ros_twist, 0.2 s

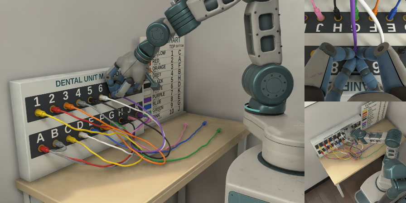R 607 23 1023, 70 0 -72, 51 71 49, 5, tips 0 -14 155, 15 0 156, 0 10 153, -8 0 153. Camera -70 745 1212, 58 -79 -23, -81 -59 -1

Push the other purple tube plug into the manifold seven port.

twist: {linear: {x: 0.041, y: -0.002, z: -0.001}, angular: {x: -0.03, y: -0.08, z: 0.00}}
gripper: {position: 0.000}
thumb: {thumb_x: 0.000, thumb_y: 0.000, thumb_z: 0.000}
index: {index_x: 0.000, index_y: 0.000, index_z: 0.000}
middle: {middle_x: 0.000, middle_y: 0.000, middle_z: 0.000}
ring: {ring_x: 0.000, ring_y: 0.000, ring_z: 0.000}
